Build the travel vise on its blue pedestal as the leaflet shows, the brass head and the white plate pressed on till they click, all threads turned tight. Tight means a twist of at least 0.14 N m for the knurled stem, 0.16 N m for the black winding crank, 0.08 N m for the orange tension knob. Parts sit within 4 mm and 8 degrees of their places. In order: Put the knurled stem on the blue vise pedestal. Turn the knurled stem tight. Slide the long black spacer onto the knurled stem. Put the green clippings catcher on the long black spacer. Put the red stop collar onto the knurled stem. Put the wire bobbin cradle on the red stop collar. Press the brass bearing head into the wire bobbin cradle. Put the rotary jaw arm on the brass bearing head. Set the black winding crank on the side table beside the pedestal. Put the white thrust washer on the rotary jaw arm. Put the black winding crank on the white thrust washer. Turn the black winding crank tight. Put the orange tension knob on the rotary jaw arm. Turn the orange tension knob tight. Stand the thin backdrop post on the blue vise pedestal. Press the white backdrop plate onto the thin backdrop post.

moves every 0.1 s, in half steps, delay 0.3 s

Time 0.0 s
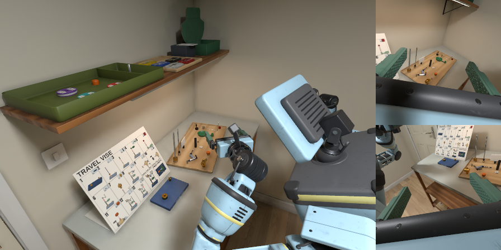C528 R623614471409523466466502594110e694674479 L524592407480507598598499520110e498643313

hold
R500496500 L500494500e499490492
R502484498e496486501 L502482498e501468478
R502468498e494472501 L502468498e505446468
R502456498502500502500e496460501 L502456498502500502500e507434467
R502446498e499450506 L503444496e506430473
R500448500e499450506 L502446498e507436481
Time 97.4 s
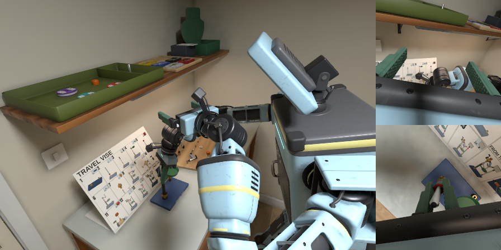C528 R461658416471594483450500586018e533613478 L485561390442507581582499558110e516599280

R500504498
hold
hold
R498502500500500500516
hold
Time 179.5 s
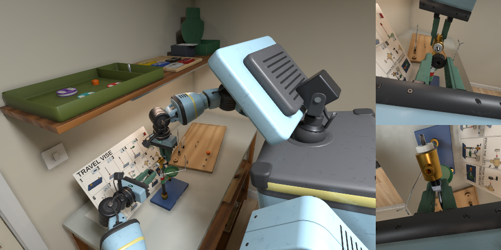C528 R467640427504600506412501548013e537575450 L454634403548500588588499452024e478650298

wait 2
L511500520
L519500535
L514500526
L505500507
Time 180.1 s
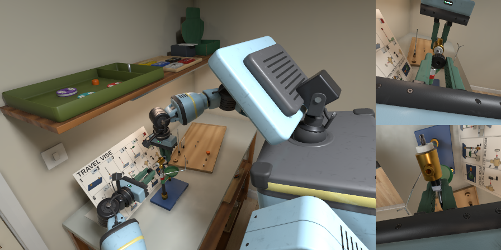C528 R467640427504600506412501548013e537575450 L454634404548499588588500452024e478650299

hold
hold
L502500502
L503500505
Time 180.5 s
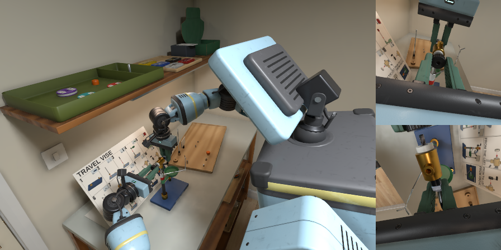C528 R467640427504600506412501548013e537575450 L457634408548499588588500452024e478651301

L505500511
L506500513496500497500
L505500509489500480500
L502500502477498460500
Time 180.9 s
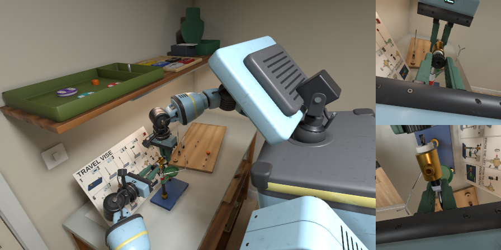C528 R467640427504600506412501548013e537575450 L457634409548499588588500452024e479651302

L500500500465500436500
L500500500454500415500
L498500500449500408500
L498500498449500406500
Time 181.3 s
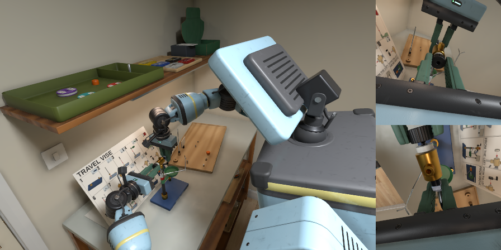C528 R467640427504600506412501548013e537575450 L458634410548500588585475454024e477649302

L498502498447500404500
L500502498447502402500
L505504497447502402500
L507504495447504404500
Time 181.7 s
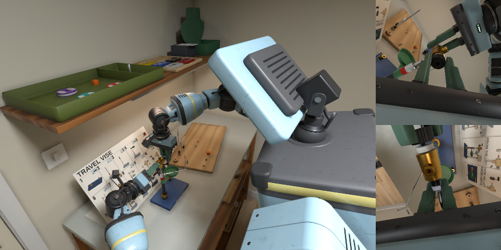C528 R468640427506600505412503548013e537575449 L458634411547499588545414475025e474646299

L511500494447506402500
L511496494447506402500e489484490
L513492494451506404500e489482492
L517494496454506411500e489480492
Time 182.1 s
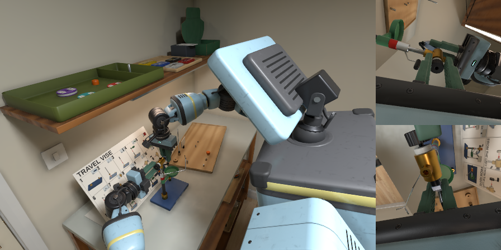C528 R468640427505600505411502546014e537575450 L456635411546499589475404512021e471642296

L515488496473506446500
L515484496493506481500
hold
hold
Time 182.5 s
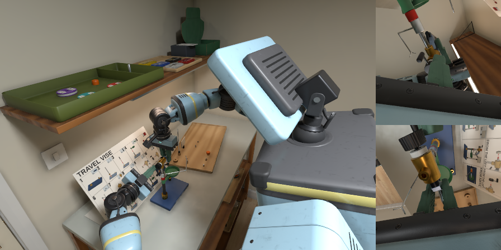C528 R468640427504600505411502546015e538575450 L456636411546501589423450540000e469638294

hold
R502498498500500500500 L502498498500500500500
hold
hold
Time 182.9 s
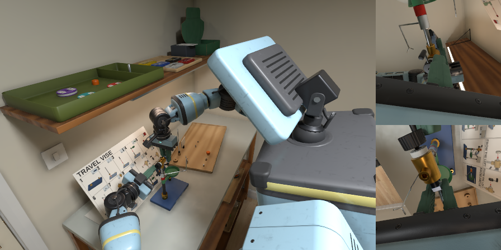C528 R468640427504600506411501546015e538575450 L456636411546501589422453541000e469638294

hold
hold
L502498500
L498504502
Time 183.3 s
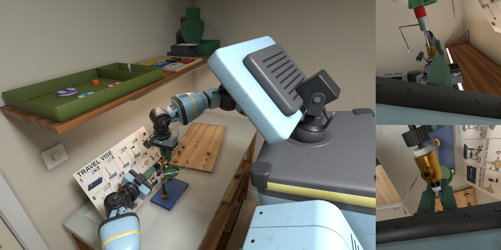C528 R468640427504600506411501545014e538575450 L455636411545502589421454541000e469638294

L496506499
R503498496 L493506493
L485504480502500502500
L482500469503500505536
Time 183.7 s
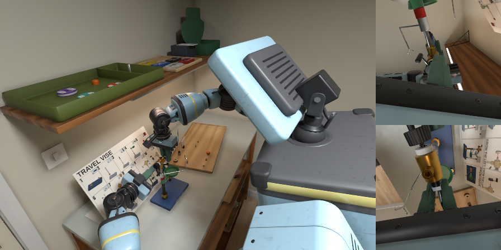C528 R468640427504600506411501546013e538575450 L455637411546501589421454541000e469638295

L488498474508500515500
L496498483514502526500
L501496492524502542500
L503494494530502557500
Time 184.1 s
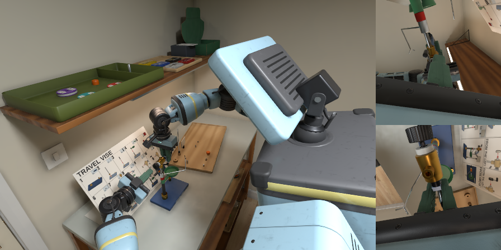C528 R468640427504600506411501546013e538575450 L452638406546501589423451540006e469638292

L505492495533502563500
L505492497533500563500
L505494497534500561500
L505492497534502561500
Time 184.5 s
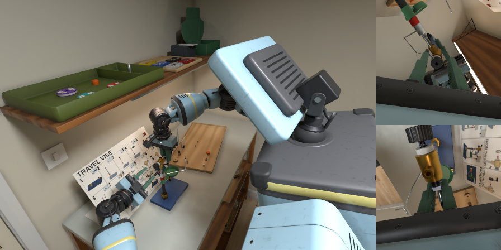C528 R468640427504600506411501546013e538575450 L452637404547501588447420529036e471641293

L507494497534502561500
L506494499534502561500
L504494499533502563500
L505494497533500563500
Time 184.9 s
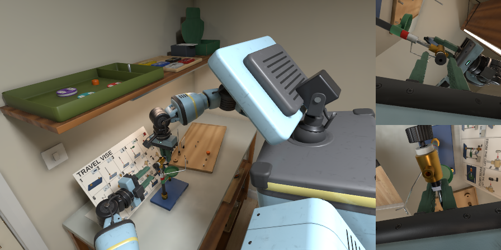C528 R468640427504600506411501546013e538575450 L453636404547500588491401505036e473644293

L507494497533500563500
L507494497534502561500
L504494499532502559500
L504494499530502557500
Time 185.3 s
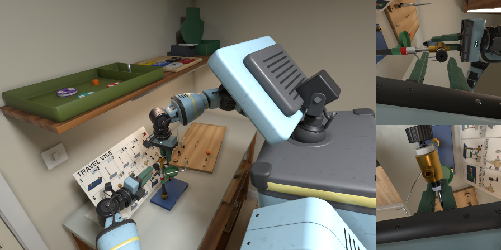C528 R468640427504600506411501546013e538575450 L454635403547501588538409480036e475646294

L504494499524502546500
L502496498516500531500
L502500498508500515500
L502500498503500505500
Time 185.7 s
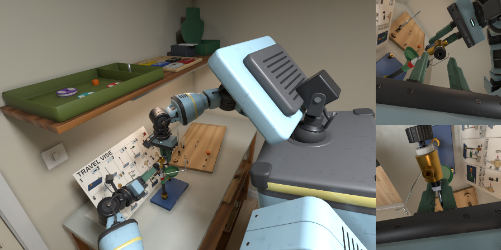C528 R468640427504600506411501546013e538575450 L455634403548501588571441462036e476648296

hold
hold
L506498511500500498500
L513498524503500496500
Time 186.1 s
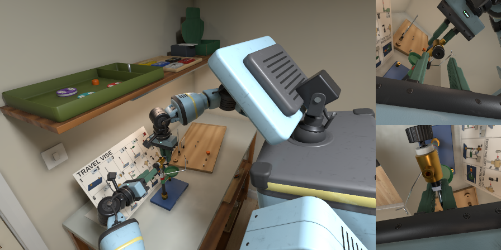C528 R468640427504600506411501546013e538575450 L455634403548501588577451459036e476648296

L514498526
L513500522
L510500518
L510500516
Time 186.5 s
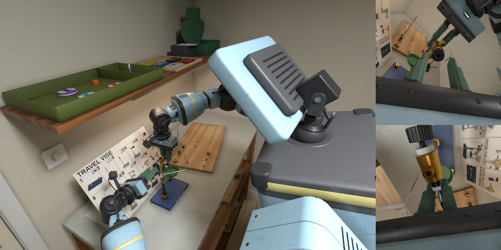C528 R468640427504600506411501546013e538575450 L457633406548500588576450458036e477649299

L506498511
L503498505
hold
L500500498500500500464
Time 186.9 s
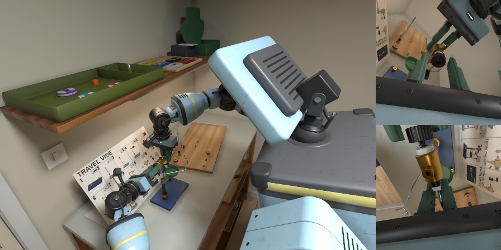C528 R468640427504600506411501546013e538575450 L459633410548500588576450458036e477649301

hold
hold
hold
hold
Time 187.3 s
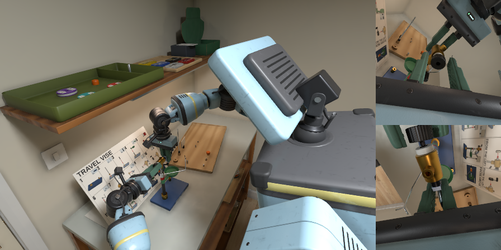C528 R468640427504600506411501546013e538575450 L459633411548500588576450458025e477649301

hold
L500498500494500489500
L500498500486500474500
L500500500479500461500
L500500500473500450500
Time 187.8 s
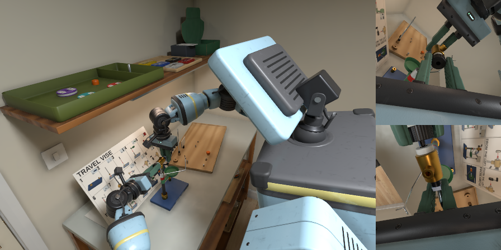C528 R468640427504600506411501546013e538575450 L459633411548500588574446459024e477649301

L500500500470500445500
L500500500470500445500
L500500500470500445500
L500500500470500445500
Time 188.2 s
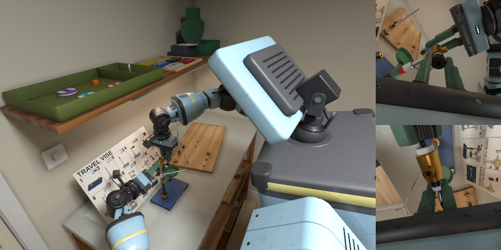C528 R468640427504600506411501547013e538575450 L459633411548499587549418472024e475647300

L500500498470500443500
L500500498470500445500
L500500500476500456500
L500500500482500469500
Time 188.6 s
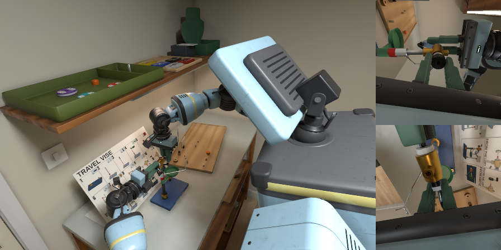C528 R468640427504600506411501546013e538575450 L459633411548499588509401494024e474645298

L500500500490500484500
L500500500497500495500
hold
hold
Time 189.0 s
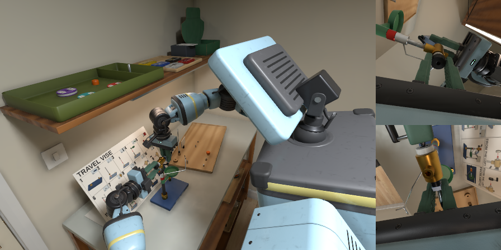C528 R468640427504600506411501546013e538575450 L459633411548499588485401508024e472643297

L500500498494500489500
L500500498487500476500
L500500500479500463500
L500500500475500452500
L500500500471500447500
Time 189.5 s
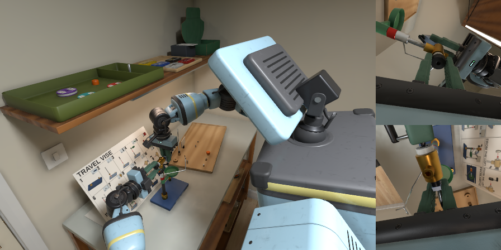C528 R468640427504600506411501546013e538575450 L459633410548499588478403511024e472643296

L502500500469500447500
L500500500469500447500
L500500500471500447500
L500500498471500445500
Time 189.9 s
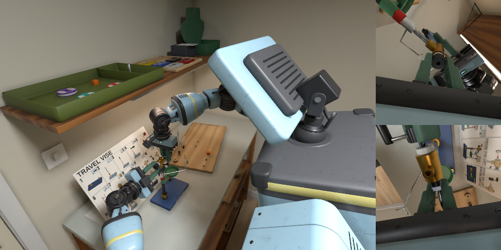C528 R468640427504600506411501547013e538575450 L459633411548499588446421529024e470640295

L500500498471500445500
L500500500471502447500
L502500500471502447500
L502500500469500447500
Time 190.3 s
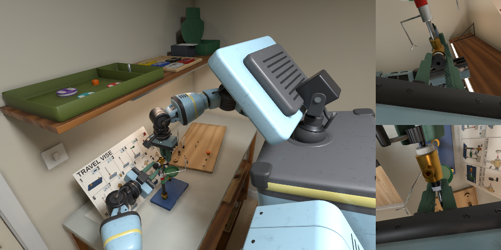C528 R468640427504600506411501546013e538575450 L459633410548499588420458543024e469637294

L500500498469500447500
L500500498471500447500
L500502500473500448500
L502502500478500458500
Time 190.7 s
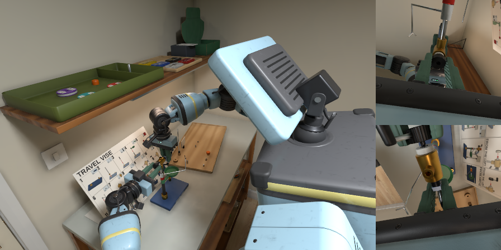C528 R468640427504600506411501546013e538575450 L459633411548499588412503548024e467633293

L500500500482500471500
L500500500490500484500
hold
hold
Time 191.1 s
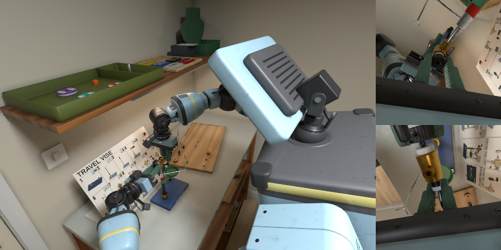C528 R468640427504600506411501546013e538575450 L459633411547499588420541544024e465631292

L504500503
L505500507
hold
L504500503500502500500
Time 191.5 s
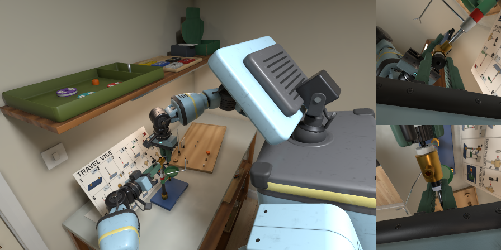C528 R468640427504600506411501546013e538575450 L459633411547499588422546542024e465631292

hold
hold
L504500503510502518500
L504500503519502537500
L504498503530500557500
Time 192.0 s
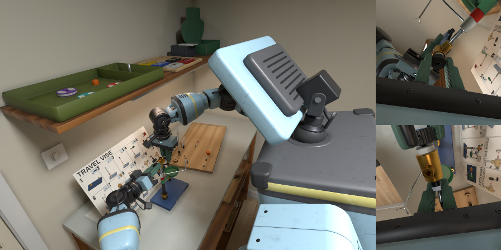C528 R468640427505600506412501547013e538575450 L459633411547499588422546542024e465630292

L504498503540500570500
L502500502543500579500
L502500502543500579500
L502498502545500581500
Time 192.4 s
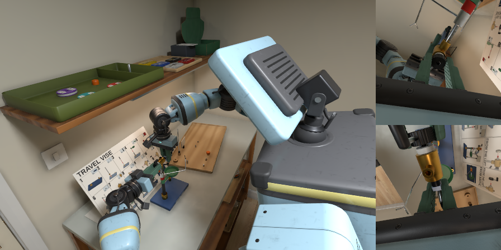C528 R468640427504600506411501546013e538575450 L459633411547499588413511547024e467634293

L501498504545500581500
L501498504545500579500
L502498502545498579500
L500498502545498579500
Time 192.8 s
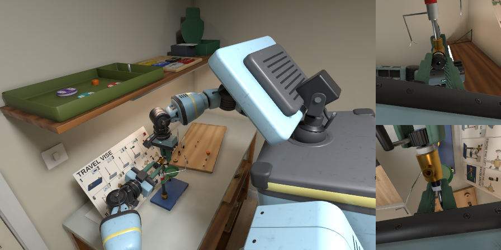C528 R468640427504600506411501546013e538575450 L459633411548500587426446541024e469638295

L500498502547498580500
L500498502547498580500
L500496502547500580500
L500496502547500580500
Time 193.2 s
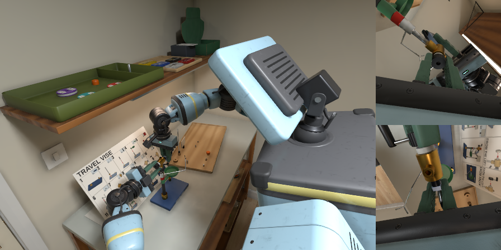C528 R468640427504600507411501546013e538575450 L459633411549501587472405516024e472642297

L502496502547500580500
L502496502547500580500
L502496502547500578500
L502496502547500580500
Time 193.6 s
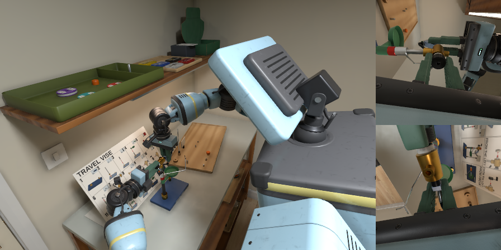C528 R468640427505600507412501547013e538575450 L459633411548501588532407483024e474646299

L502496502547500580500
L502496502545500579500
L502496502545500579500
L502496502545500579500
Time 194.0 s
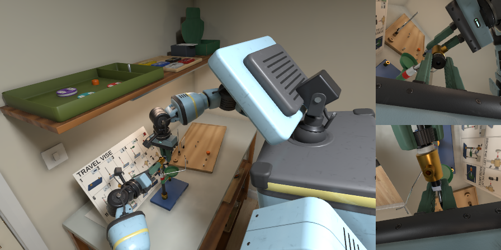C528 R468640427504600506412501547013e538575450 L459633411548501588576450459024e477649301

L502496502545500579500
L502496502545500581500
L502496502545500581500
L502496502547500580500
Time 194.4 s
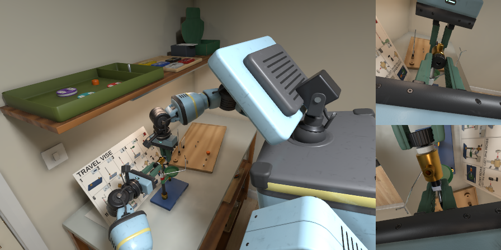C528 R468640427504600506411501546013e538575450 L459633411548501588587516453024e480651304

L502496502546500575500
L500496502538498562500
L500496502528498546500
L500496502517498525500
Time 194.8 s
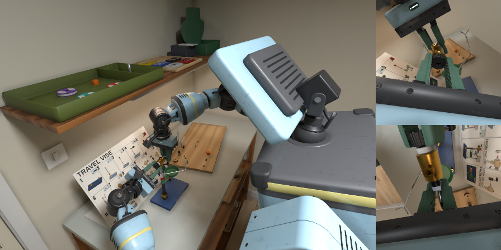C528 R468640427504600506411501546013e538575450 L459633412548501588558575468024e482653306

L500496500
L497496495
L495496491
L495496491
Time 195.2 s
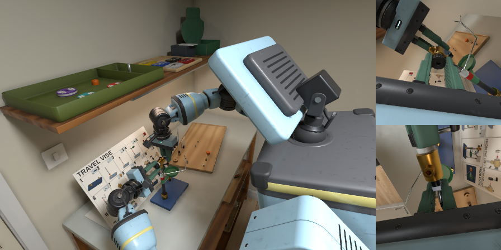C528 R468640427504600506411501546013e538575450 L459633412548501588534592481024e482654307

L495496491
L495496491502500500500
hold
L495496491502500500512
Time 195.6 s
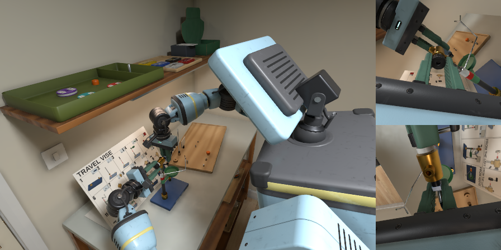C528 R468640427504600506411501546013e537575450 L459633411548501588534592481024e482654306

hold
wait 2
L500500500500500498500
L497500493497500493500
L494500487492500485500e503504496
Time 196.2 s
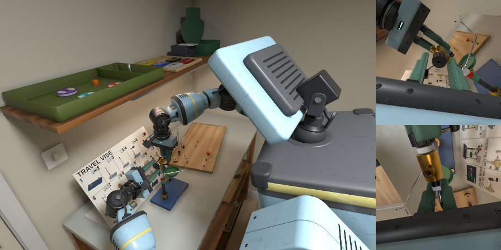C528 R468640427504600506411501546013e538575450 L459633410548500588534592482036e482654306

L489500480484500471500e499502490
L489500478476500454500e495496481
L492500483465500434500e491492480
L499500494457500419500e490492484
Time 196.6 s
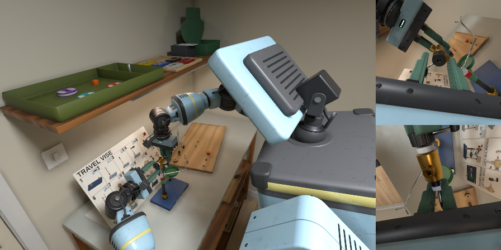C528 R468640427504600506411501546013e538575450 L458633408548500588542588478036e482654305

L500500498454500413500
L500500500452500410500
L500500500450502410500
L500500500450502410500
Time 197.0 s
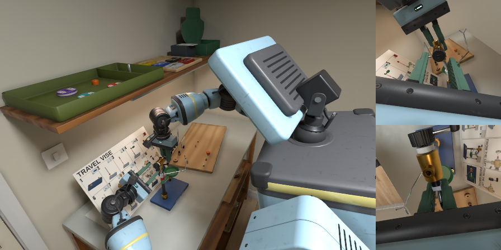C528 R468640427504600506411501546013e538575450 L456633406547499588578546458036e480652301

L500500500450500410500
L500502500450500412500
L502502500452500412500
L500500500452500410500
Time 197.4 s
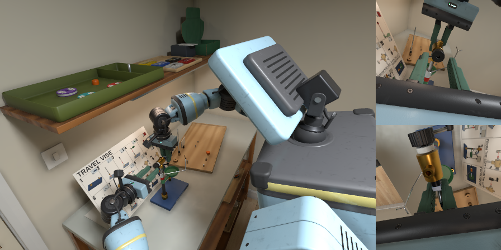C528 R468640427504600506411501546013e538575450 L456633406548500588584470454036e477649298

L502500498450500410500
L500498498450500410500
L500498498452500410500
L502500502454500415500
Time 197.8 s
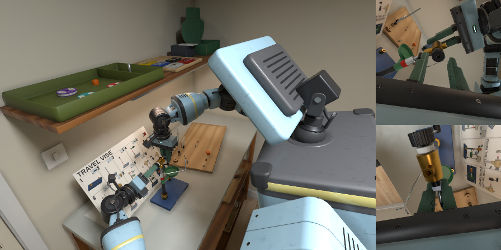C528 R468640427504600506411501546013e538575450 L456633406548499588541412477036e474646295

L506500511460502428500
L511498522471502445500
L515500524481500465500
L515498522489500480500
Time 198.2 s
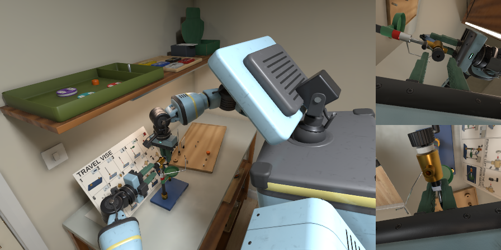C528 R468640427504600506411501546013e538575450 L456633406548499588477403512036e472642293

L510498516493500491500
L505500509
hold
hold
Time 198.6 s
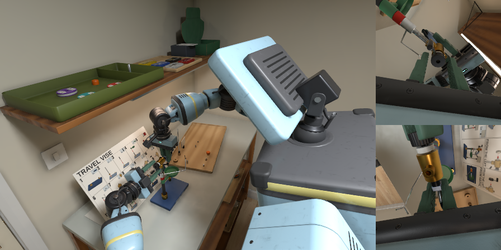C528 R468640427504600506411501546013e538575450 L459633411548499587455414524036e471641296

hold
L500500498502500500464
hold
hold
L500498500
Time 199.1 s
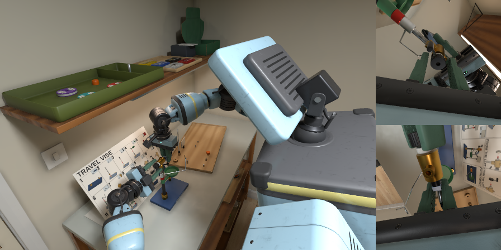C528 R468640427504600506411501546013e538575450 L459633412548500588455414524036e471641296

L500498500505500509500
L500498500513500524500
L500498500524500544500
L500498500536500562500
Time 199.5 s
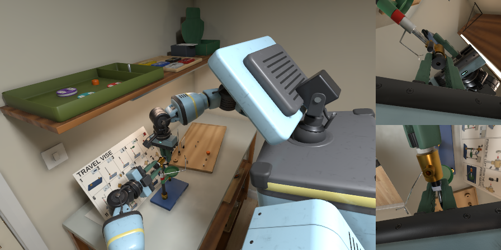C528 R468640427504600506411501546013e538575450 L459633412548499588456413524024e471641296

L500498500542498573500
L500498500544498575500
L500498500544498575500
L500498500545498577500
